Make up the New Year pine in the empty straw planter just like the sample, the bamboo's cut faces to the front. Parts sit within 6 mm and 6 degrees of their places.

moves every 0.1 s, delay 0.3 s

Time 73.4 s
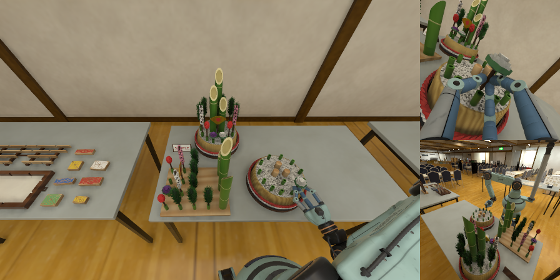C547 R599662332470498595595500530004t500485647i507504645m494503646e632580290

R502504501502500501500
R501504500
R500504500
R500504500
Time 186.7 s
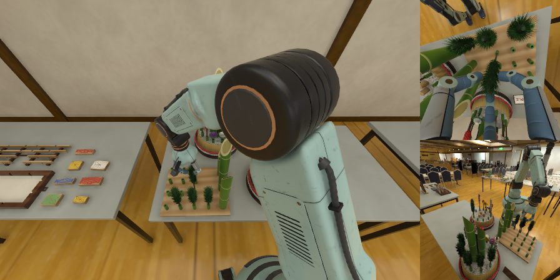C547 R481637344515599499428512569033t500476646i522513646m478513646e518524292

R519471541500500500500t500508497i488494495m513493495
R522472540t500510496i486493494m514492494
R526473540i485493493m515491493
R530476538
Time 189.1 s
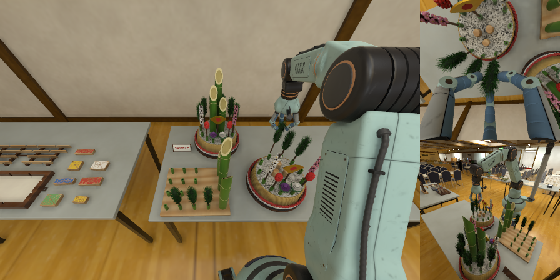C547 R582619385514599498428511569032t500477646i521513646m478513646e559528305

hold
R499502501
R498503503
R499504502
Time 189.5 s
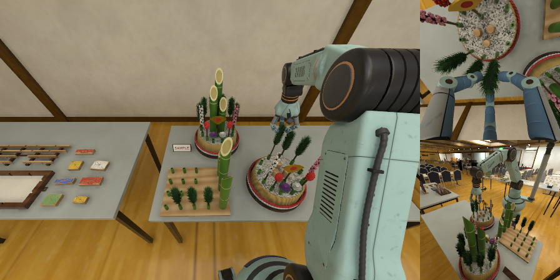C547 R582620385514599498428511569033t500476646i521513646m478513646e559528306

R500505501
R500506500
R500506500
R500506499
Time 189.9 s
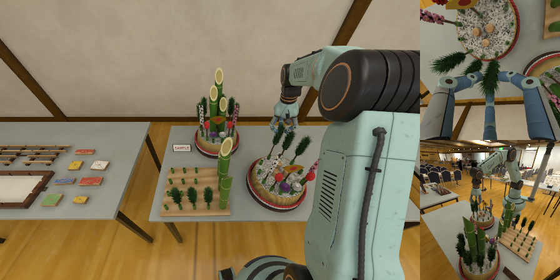C547 R582622385514599498428512569033t500476646i521513646m478513646e559529307

R500506499
R500505499501500500500
R500505499
R500505499
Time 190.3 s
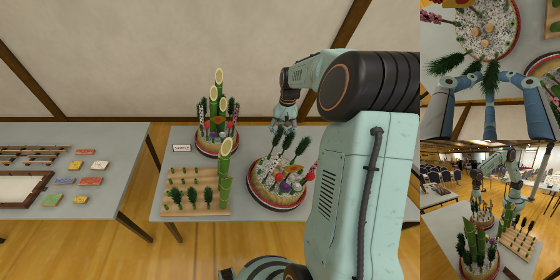C547 R582625385514599498428512569033t500476646i521513646m478513646e559529307

R500506500
R500506500
R500506499
R500506499
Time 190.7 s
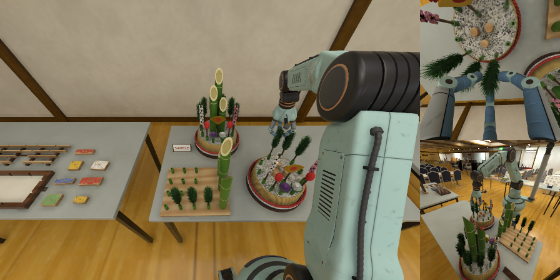C547 R582627385514599499428511569033t500476646i521513646m478513646e559529308

R500505500
R500505501
R500504500
R500502500
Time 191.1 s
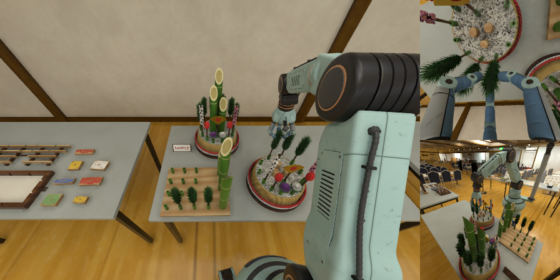C547 R582630385514599499428511569033t500476646i521513646m478513646e559530308

hold
hold
hold
Rt500504498i494498498m507497497
Rt500501500i499500500m501499500
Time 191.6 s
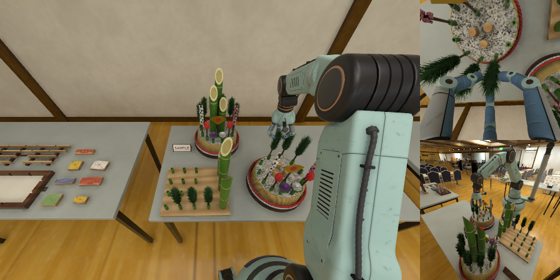C547 R582631385514599499428511569033t500476646i521513646m478513646e559531309

Rt500498500i501501500m498501500
Rt500496500i503502500m497502500
Rt500491500i507504500m493504500
Rt500488500i511506500m490506500
Ri508504500m492504500
hold
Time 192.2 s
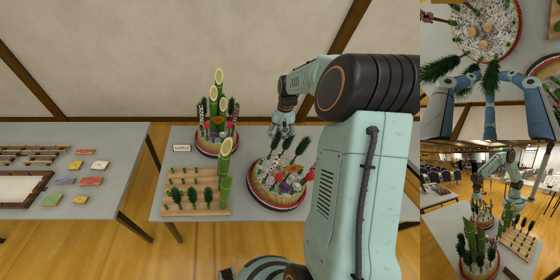C547 R582631385514599499428511569039t500473646i524514646m476514646e559530309

hold
Rt500499501
R500497500m500500501
R500489500
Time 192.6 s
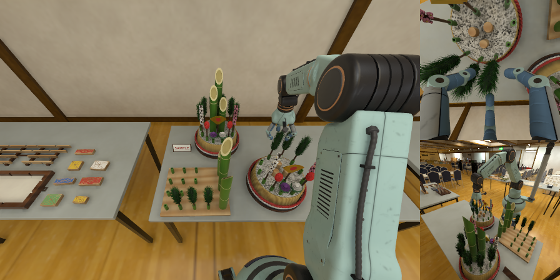C547 R582631385514599499428511569059t500462646i532519646m467519646e559530309

R500479500
R500470500
R497466500
R491471500
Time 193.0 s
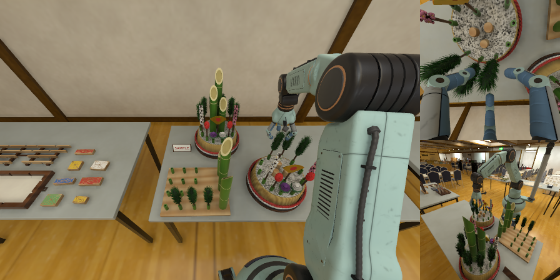C547 R582628385514599499428511569060t500461647i533519646m467519647e559530308

R481477501500501500500
R466485501500502500500
R453490500500502500500
R447494500500503500500
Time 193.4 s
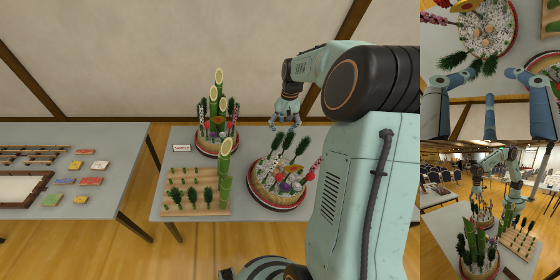C547 R579614385514599499428511569060t500461647i533519646m467519647e557526303

R445496498499504500500
R445497497499504501500
R446499496500503501500
R446500494500504501500
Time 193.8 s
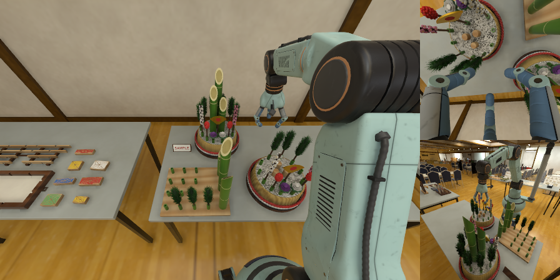C547 R562610385515599499431511571060t500461647i533519646m467519647e551525302

R446501492499504501500
R447503490499504501500
R447504487500505501500
R447504484500505501500
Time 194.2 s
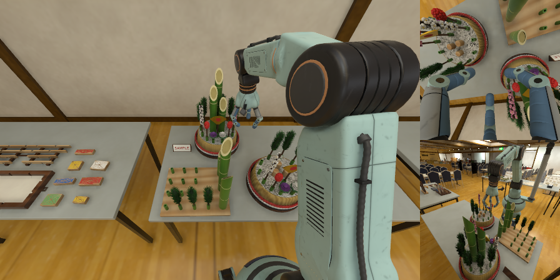C547 R534609383514599497436511576060t500461647i533519646m467519647e540525302

R449505481499504501500
R452507478499504501500
R454509474500504501500
R456511470500504501500
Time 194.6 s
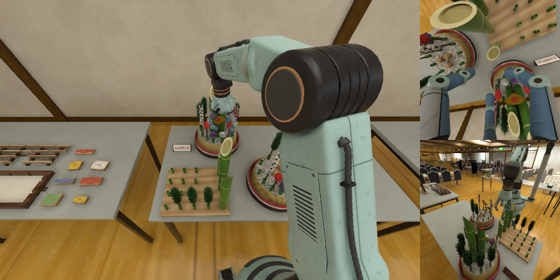C547 R511611376513599496441511580060t500461647i533519646m467519647e531526301

R458512466500504501500
R461513463499504501500
R465514461499503501500
R468517458500503501500
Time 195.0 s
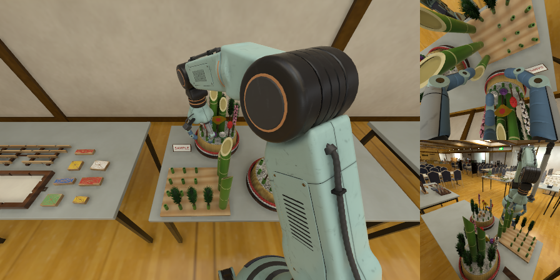C547 R490616364512599495446511584060t500461647i533519646m467519647e524525296

R471518457500503500500
R474519456
R478520458
R482522461499500501500
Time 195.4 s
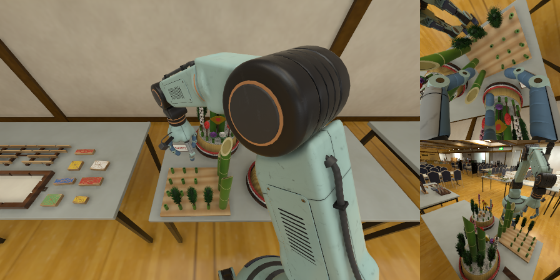C547 R477621349511599494450511586060t500461647i533519646m467519647e520524291

R486523467
R492521481
R497517493
R500509499
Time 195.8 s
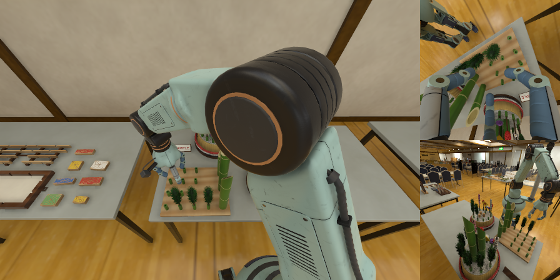C547 R466631330511599494451511587060t500461647i533519646m467519647e515523286

hold
hold
R501506499t500504500i498498501m504498500
R501513499t500506500i496498501m505497500
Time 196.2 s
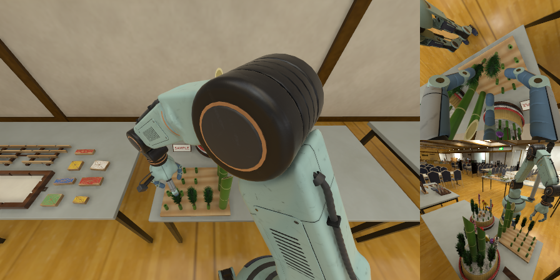C547 R464638325511599493451512587060t500461647i533519646m467519647e512524285

R500521500t500506500m505497500
R500527500t500506500i495497500m505497500
R500525500t500506500i495497500m505497500
R500516500t500506500i495497500m505497500
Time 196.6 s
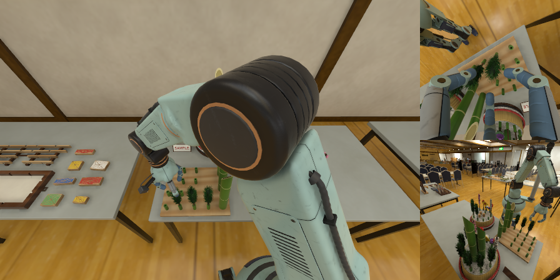C547 R464641325511599493451512587055t500465647i531518647m470517647e511525286

R500508500t500506500i495497500m505497500
Rt500506500i495497500m505497500
Rt500503499i496498499m504498499
Rt500507496i490494495m510494495
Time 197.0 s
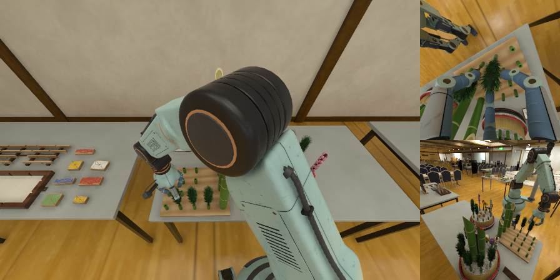C547 R464650325511599493451512587041t500472647i526515647m475514647e507529290

Rt500512494i484491492m516491492
Rt500514494i483490491m517490491
R500498500t500513495i484491493
R500491500m516491493
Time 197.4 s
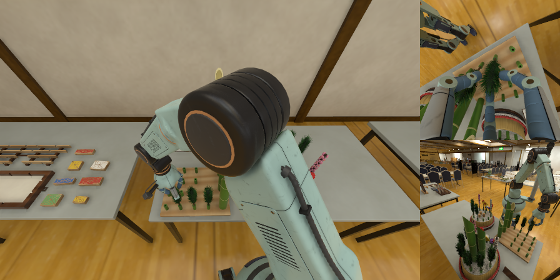C547 R464651325511599493451511587035t500475646i523513646m478512646e507530290

R500483500
R500474500
R500466499
R500456499
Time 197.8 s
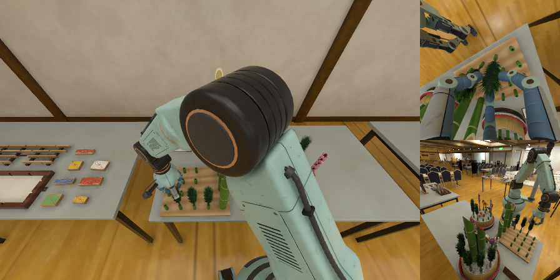C547 R464648325511599493451512587033t500476646i522513646m479512646e508529289

R500447500
R500441501
R502441500
R506443501
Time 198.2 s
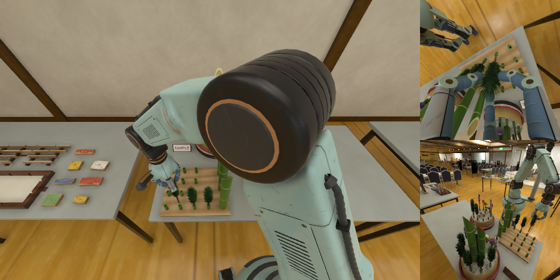C547 R464631324511599493451511587031t500477646i522512646m480512646e513523284

R512444503
R521447505
R529449508
R536456510
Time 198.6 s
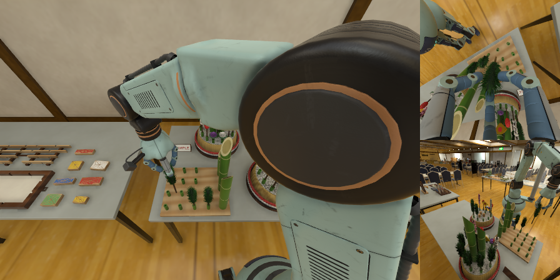C547 R466606325510599493451511587031t500477646i522512646m480512646e522516277

R541462511
R546467512
R549472512
R552476513
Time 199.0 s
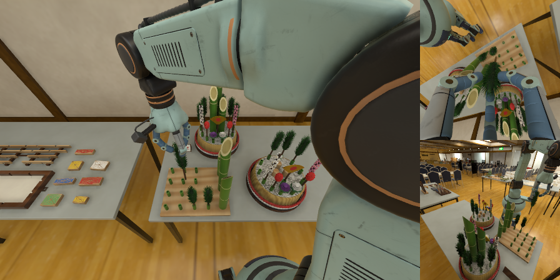C547 R480584328510599493451511586031t500477646i521512646m480512646e532511272

R554480514
R555484515
R557487515m513490493
R557490515
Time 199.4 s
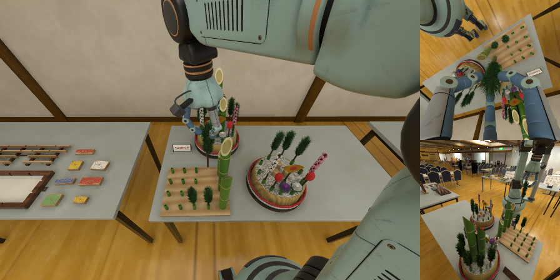C547 R502572334510599493451511586031t500477646i521512646m480512646e542508266

R557492515500501500500
R556495514
R558497515500500499500
R557499515
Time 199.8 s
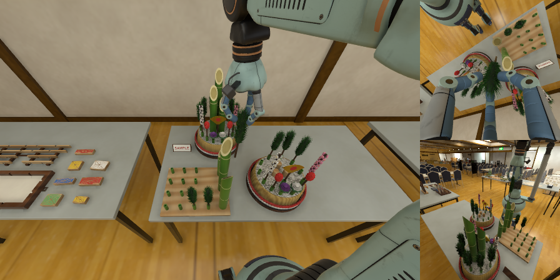C547 R527567340510599493451511587031t500477646i521512646m480512646e547507262

R557501515
R558504515
R557505515m512489493
R558509515
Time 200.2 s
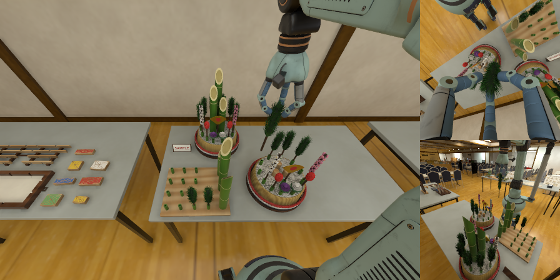C547 R552565346509599493451511587031t500477646i521512646m480512646e549507263

R556512515
R557516515500500499500
R556521514
R552527513
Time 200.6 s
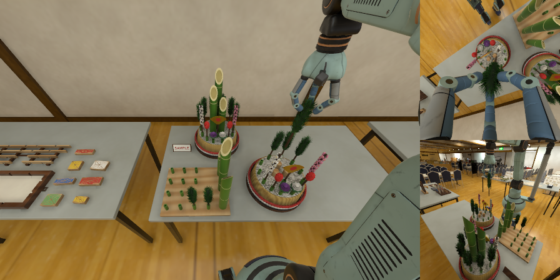C547 R580568352510599493451511587031t500477646i521512646m480512646e554510273

R549533512
R542540511
R536547509
R527553507
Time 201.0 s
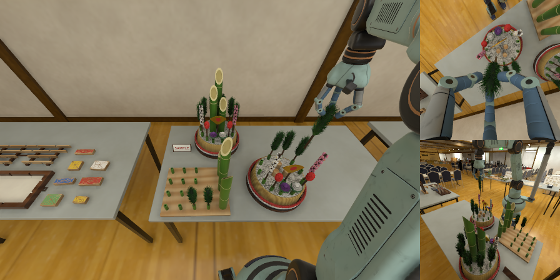C547 R603579358510599493452511587031t500477646i521512646m479511646e562514283

R519557506
R510557503
R504553501
R500540501
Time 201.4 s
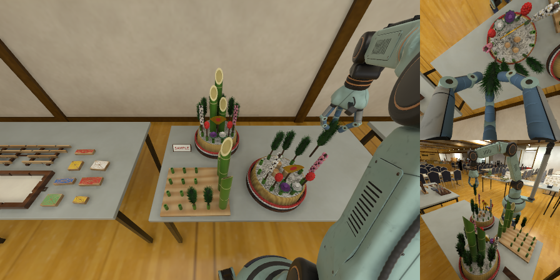C547 R615598360510599492452512587031t500477646i521512646m479511646e568518289

R499526500
R500514500
hold
hold
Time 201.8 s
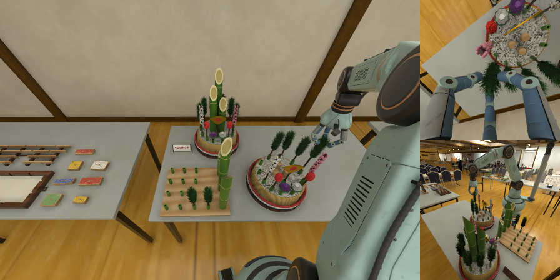C547 R617618361511599493452512587031t500477646i521512646m479511646e571522295

hold
R500500499
R501502499
R501504499i488492494m512489493
R500505499
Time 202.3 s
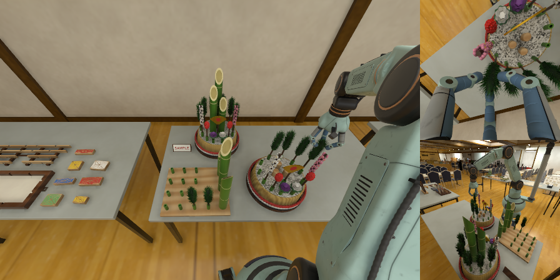C547 R617620361511599493452512587031t500477646i521512646m479511646e572523296

R500505500
R500505500
R500505500
R500506500
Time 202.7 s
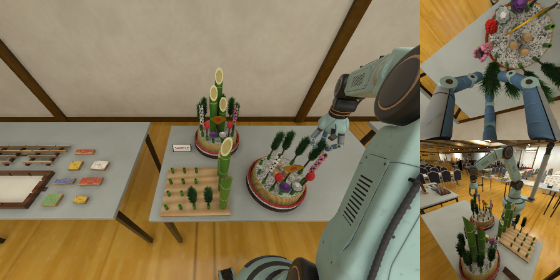C547 R617622361511599493452512587031t500476646i521512646m479511646e572523296

R500506500
R499506500
R499506500
R500506500
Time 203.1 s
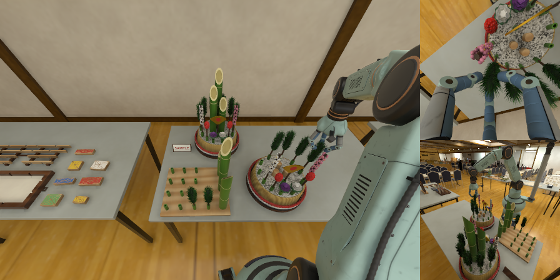C547 R617624361511599493452512587031t500476646i521512646m479511646e572524297

R500505501
R500505501
R500505500
R500505499
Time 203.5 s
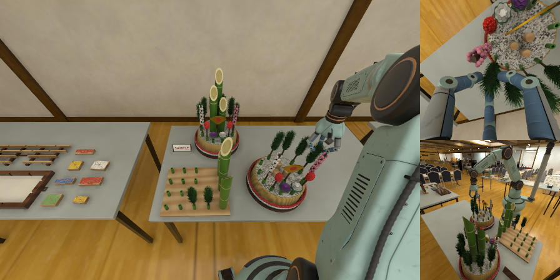C547 R617627361511599493452512587031t500476646i521512646m479511646e573525298

R500505500
R500506500t500512495i488491494m513491494
R500505500
hold
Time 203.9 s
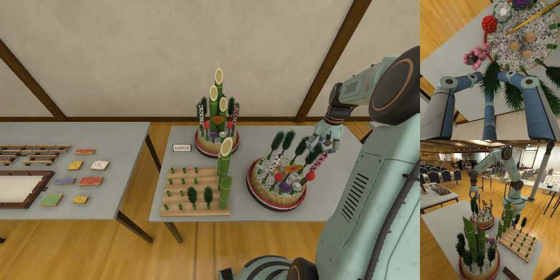C547 R617629361511599493452512587031t500476646i521512646m479511646e573525299

hold
Rt500510496i490493495m510492495
Rt500504499i496497499m504497499
Rt500499500i501500500m499500500
R500500500t500497500i502501500m498501500
Rt500496500i504502500m496502500
Rt500486500i513508500m487508500
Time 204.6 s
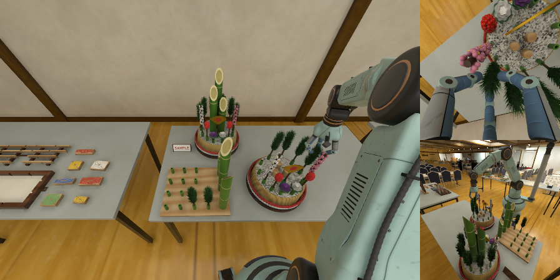C547 R617630361511599493452512587033t500475646i522512646m478511646e573526299

Rt500487500m488508500
Rt500491500i508505500m492506500
hold
hold
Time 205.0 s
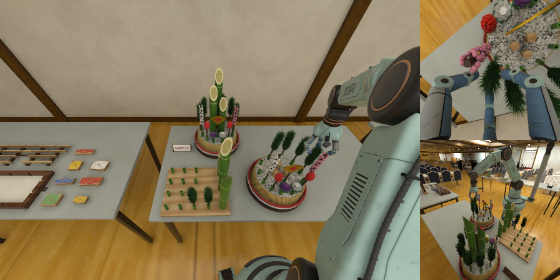C547 R617631361511599493452512587057t500463646i532518646m468517646e573526299

R500499500
R500492500
R500484500
R500473500
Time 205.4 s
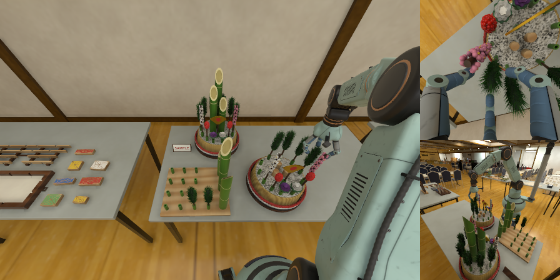C547 R617631361511599493452512587063t500460646i535520646m466520646e573526299

R500465501
R496466501
R490470503
R476478506499502500500
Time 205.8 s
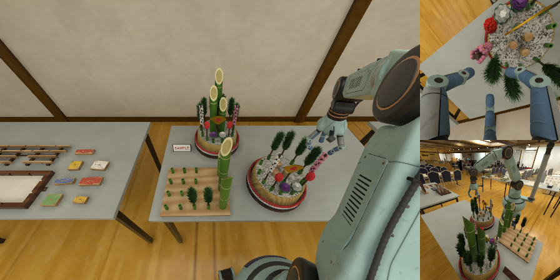C547 R617622361511599493452511587063t500460646i535520646m466520646e572524297

R462485510500504500500
R453492511500509500500
R449496512501515500500
R447500512501520499500
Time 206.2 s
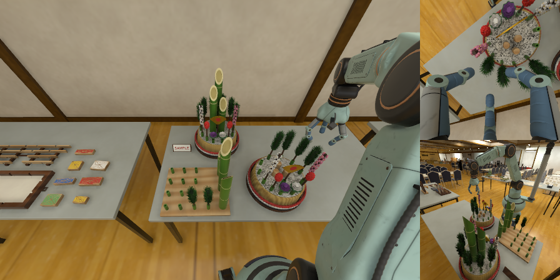C547 R609610363511599492453512588063t500460646i535520646m466520646e568521293

R447502511501523499500
R448504510501525499500
R448505510501527499500
R448507509501527499500
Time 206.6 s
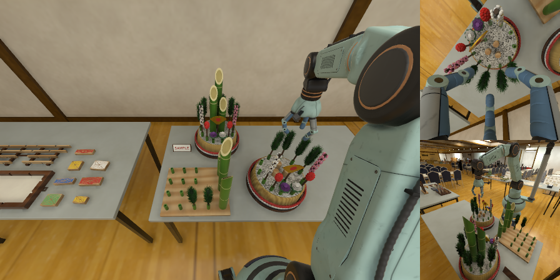C547 R587609368510599491476511597063t500460646i535520646m466520646e560519294

R448508508502527499500
R448509507502527499500
R449511505501526499500
R448513504500524499500
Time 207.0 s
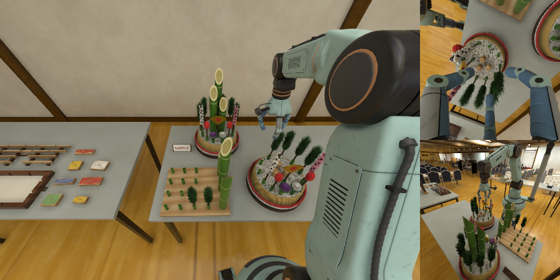C547 R563611372508599489517510598063t500460646i535520646m466520646e553521297

R449515502500522499500
R450518500501518499500
R451520498501514500500
R457523496500508500500
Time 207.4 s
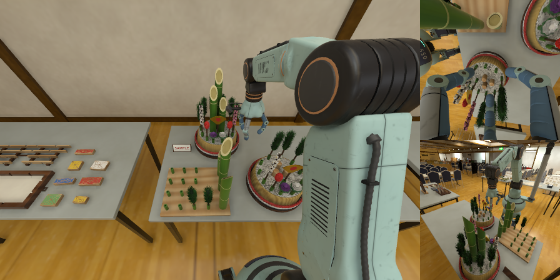C547 R540616374506599487552508585063t500460646i535520646m466520646e546524301

R464526495
R477525497
R491521499
R498513500
